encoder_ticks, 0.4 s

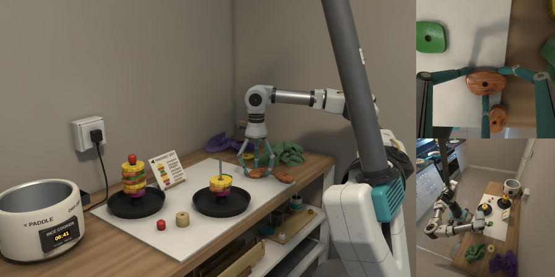R joints 137 63 -111 91 -78 94 -34, 601 -349 843, 0 0 -100, -49 -87 0, 62, tips 0 -38 199, 32 17 198, -34 19 199. Torso joints 135. Base. Camera -104 776 1411, 61 -73 -31, -77 -63 -4
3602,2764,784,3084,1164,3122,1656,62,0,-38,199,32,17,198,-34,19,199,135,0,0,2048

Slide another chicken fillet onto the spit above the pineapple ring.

3626,2741,805,3077,1185,3161,1676,46,0,-31,198,22,14,198,-22,12,197,135,0,0,2048
